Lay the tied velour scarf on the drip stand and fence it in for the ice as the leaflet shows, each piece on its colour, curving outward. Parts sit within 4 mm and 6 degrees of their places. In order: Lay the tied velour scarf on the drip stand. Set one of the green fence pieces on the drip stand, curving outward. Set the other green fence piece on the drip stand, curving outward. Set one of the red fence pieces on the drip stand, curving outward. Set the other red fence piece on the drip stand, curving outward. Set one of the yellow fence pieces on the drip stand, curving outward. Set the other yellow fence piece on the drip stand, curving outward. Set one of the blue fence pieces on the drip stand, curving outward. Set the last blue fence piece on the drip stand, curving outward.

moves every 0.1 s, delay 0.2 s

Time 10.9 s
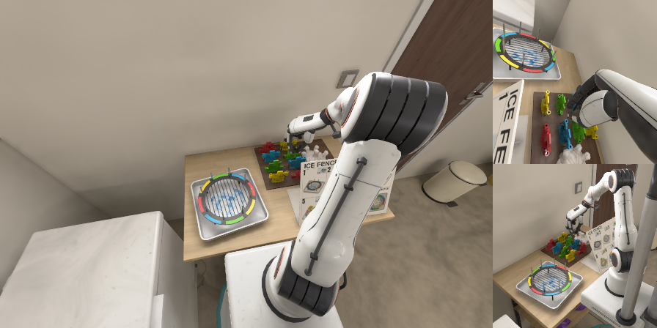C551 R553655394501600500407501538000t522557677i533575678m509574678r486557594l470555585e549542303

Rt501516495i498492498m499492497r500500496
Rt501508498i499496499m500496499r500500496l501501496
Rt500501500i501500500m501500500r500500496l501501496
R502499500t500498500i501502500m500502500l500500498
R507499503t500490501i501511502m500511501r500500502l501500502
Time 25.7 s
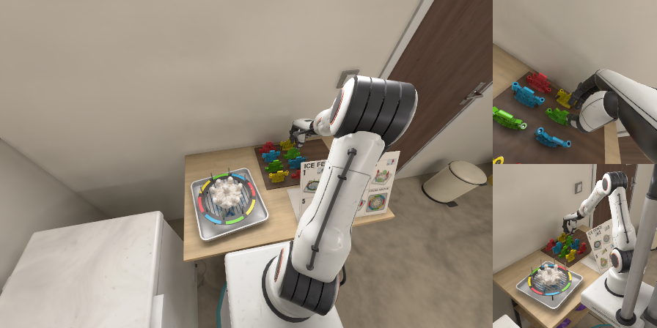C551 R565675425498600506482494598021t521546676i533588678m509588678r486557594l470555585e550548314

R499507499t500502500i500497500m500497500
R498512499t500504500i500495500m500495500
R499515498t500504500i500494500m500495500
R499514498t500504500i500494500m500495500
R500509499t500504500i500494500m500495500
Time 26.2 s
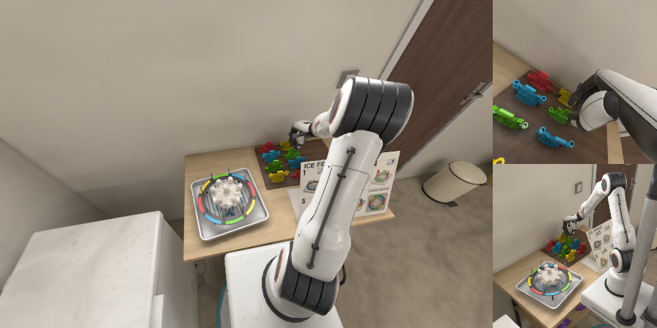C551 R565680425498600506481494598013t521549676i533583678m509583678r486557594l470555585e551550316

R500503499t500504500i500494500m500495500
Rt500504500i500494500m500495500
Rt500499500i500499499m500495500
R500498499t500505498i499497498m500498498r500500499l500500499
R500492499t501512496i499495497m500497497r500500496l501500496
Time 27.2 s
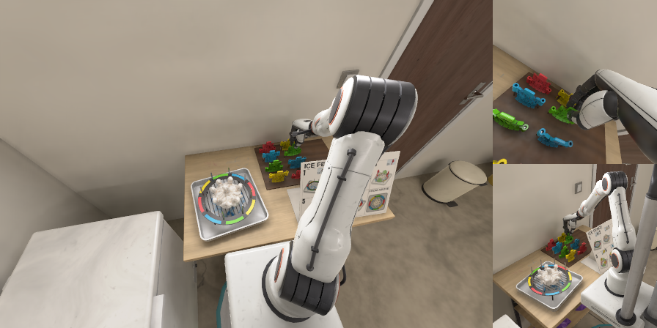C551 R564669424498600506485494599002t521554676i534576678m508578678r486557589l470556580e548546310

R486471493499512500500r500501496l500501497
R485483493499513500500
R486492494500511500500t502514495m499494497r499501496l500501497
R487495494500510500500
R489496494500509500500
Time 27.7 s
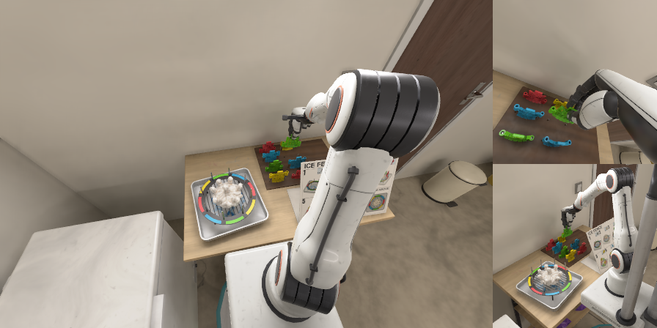C551 R557656421499600506507494600002t521553676i534576678m509577678r486558583l470558575e541539299

R489495495500508500500r500502498l500501498
R489494495499508500500
R489494495499509500500
R489494495500509500500r499502499
R488494494500510500500
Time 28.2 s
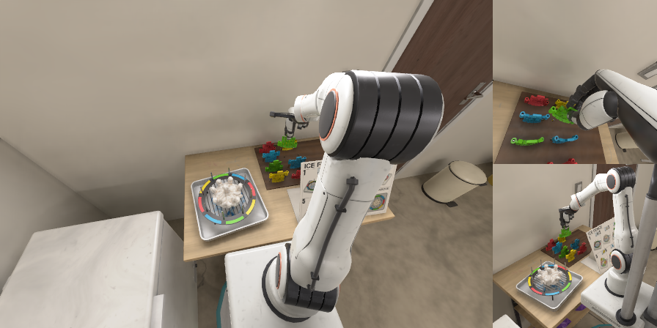C551 R551654418500600506524495597002t521553676i534576678m509577678r486560580l469559572e537537294

R485494492500513500500
R481494491500516500500
R476494489499520500500
R472494487499525500500
R467494485499529500500
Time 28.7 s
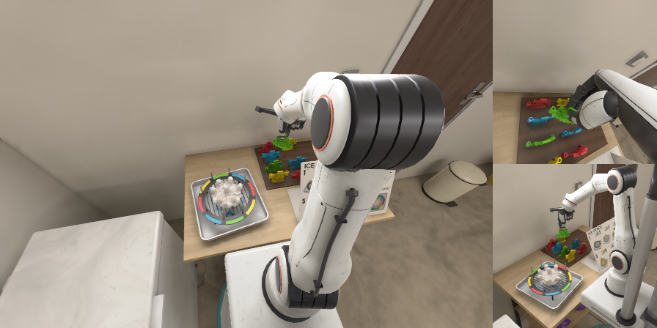C551 R543651414501600506549494587002t521553676i534576678m509577678r485561579l469559572e532536291

R463495484499532500500
R460496482498534500500
R459497481498536500500
R459497480498537500500
R457498479497538500500
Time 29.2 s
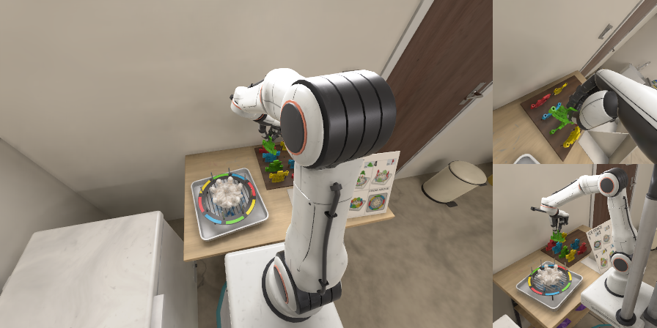C551 R523647406505600505590494542002t521553676i534576678m509577678r485561579l469559572e523539297

R456499479497538501500
R456500479497539502500
R457500478497539502500
R456501478497539502500
R456502478497539502500
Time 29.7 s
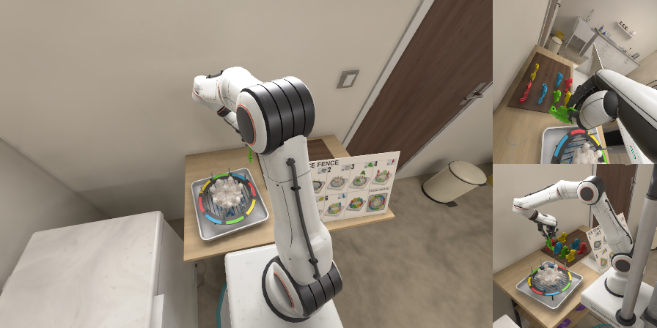C551 R500646395507600501596494472002t521553676i534576678m509577678r485561579l469559572e509550313

R457502478498539502500
R459502479498538502500
R462501481498535503500
R467502484498530503500
R476503487499522503500
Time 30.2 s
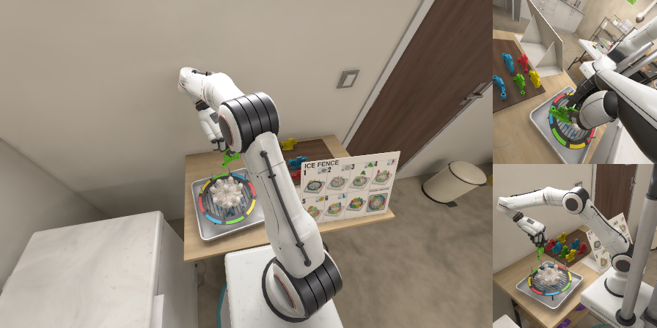C551 R478646384506600496554493416002t521553676i534576678m509577678r485561579l469559572e501562324

R485504491499515503500
R492502495499508503500
hold
R500500499
hold
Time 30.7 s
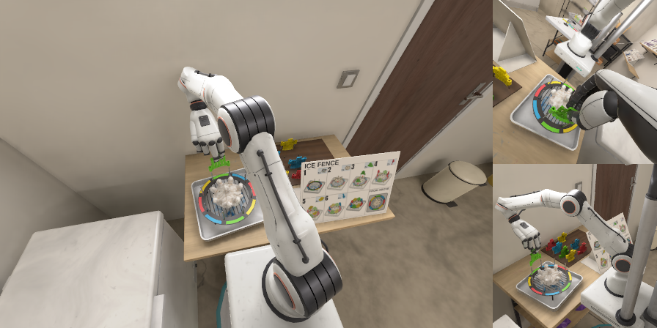C551 R470647380504600494532493406002t521553676i534576678m509577678r485561579l469559572e500564326

hold
hold
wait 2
R502499499
R503499499
hold
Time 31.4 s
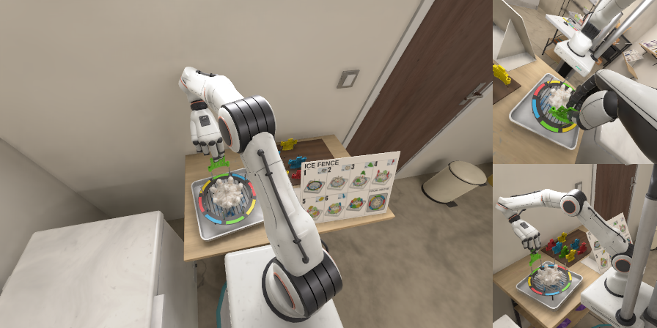C551 R469648380502600493532493406002t521553676i534576678m509577678r485561579l469559572e501564326

hold
hold
R500500499499502499500
R500502499499503498500
R501504500499503498500
R501504499499502499500
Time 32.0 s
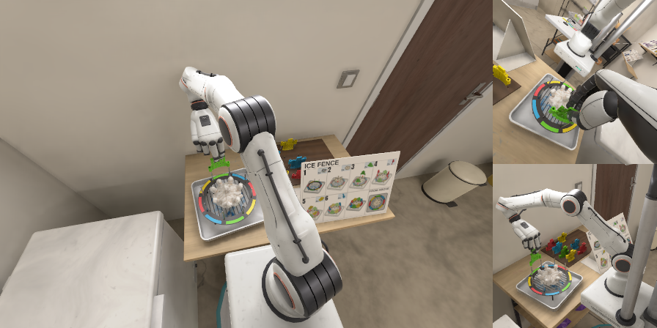C551 R469648380503600492530492405002t521553676i534576678m509577678r485561579l469559572e500565327

R501504499499501500500
R501504499
R501509499
R501514499
R501521499
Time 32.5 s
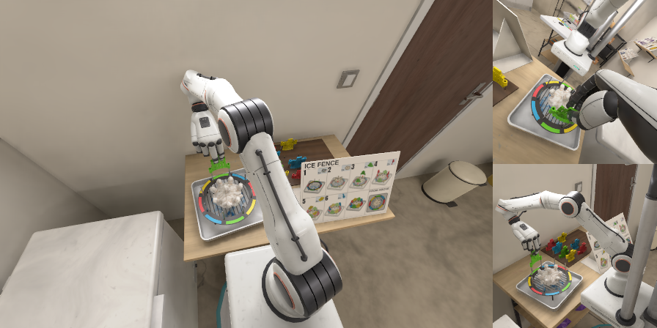C551 R469651380505599491528490404002t521553676i534576678m509577678r485561579l469559572e500567328

R501526499
R501528499
R501527499
R501519499
R501510499
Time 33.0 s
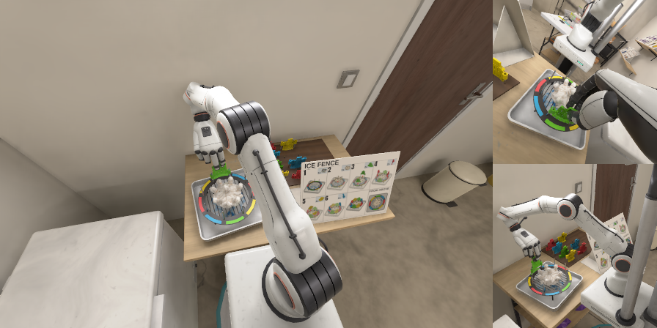C551 R469664380505599490528489405002t521553676i534576678m509577678r485561579l469559572e498572331

hold
hold
hold
hold
R501500500t501507498i499496499m500497499
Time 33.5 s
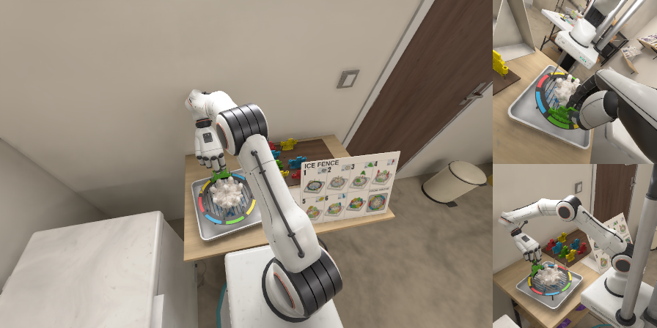C551 R469669380505599491528490405002t521553676i534576678m509577678r485561579l469559572e498572331

Rt501500500i500499500m500499500
Rt500499500i500501500m500501500
R501499499t500499500i500502500m500502500
R501498499t500499500i500503500m500503500
R502496499t500498500i500503500m500503500
R502491499t500493500i500509500m500507500r500498505l501498505
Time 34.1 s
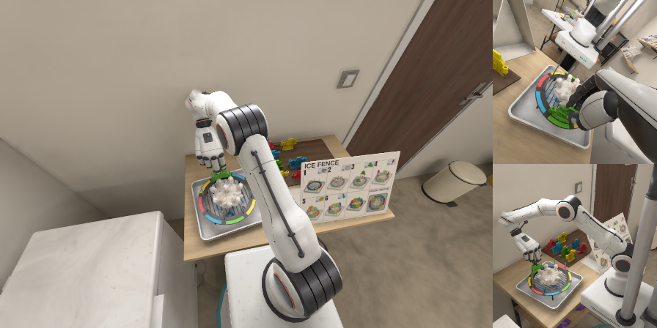C551 R469669380505599491528490405006t522551676i534578678m509579678r485561579l469559572e498572331

R501485499t500494500m500507500l500498505
R501478499t500497500r500497509l501498508
R502476499r500499506l501499506
R507484501500501499500r500500505l500500504
R514494503500501499500r500500503l500500502
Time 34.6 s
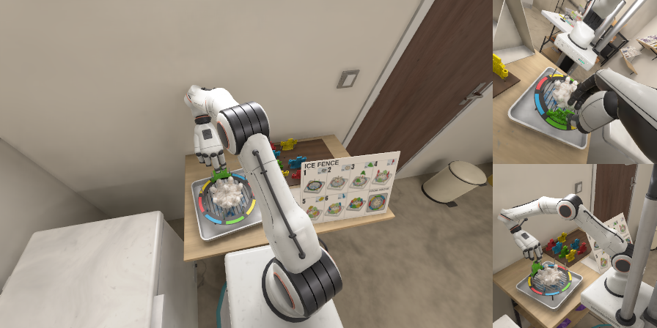C551 R470661380504600491528490405021t521545676i534587678m509587678r485558587l469557579e499569329

R525499506500501500500r500500503l501500502
R538499510500502501500l501500502
R550499514500502501500r500499502l501500502
R559499517501502500500l501499501
R562499517501503500500r500499501
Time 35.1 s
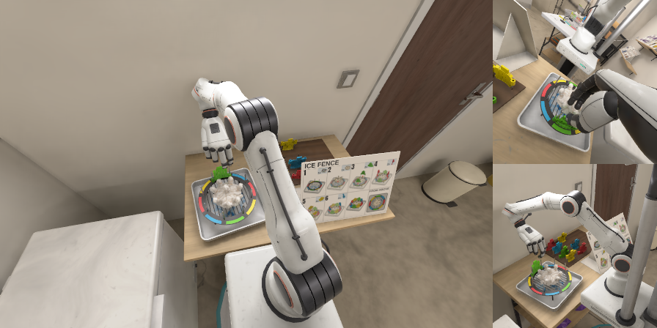C551 R482659384504600491526491404020t521546676i534587678m509588678r486558592l469556583e507566331

R563500517501503500500
R564504518501503500500
R563509517
R559518516500502499500
R552526515501502499500
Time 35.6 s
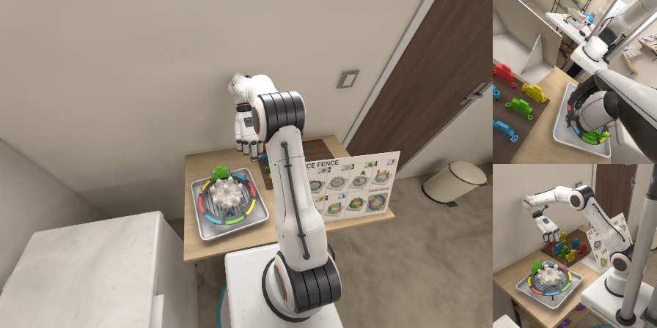C551 R515660394501600493521493402020t521546676i534587678m509588678r486557593l470555584e522566335

R541528511501502499500
R529524508
R515515504
R505509501
R501504500
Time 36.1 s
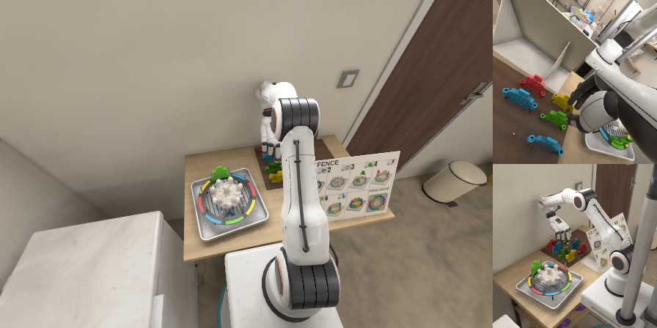C551 R538673400501600492518492402020t521546676i534587678m509588678r486557594l470555584e530574341

R500501500501500500500
R500499499
hold
hold
hold
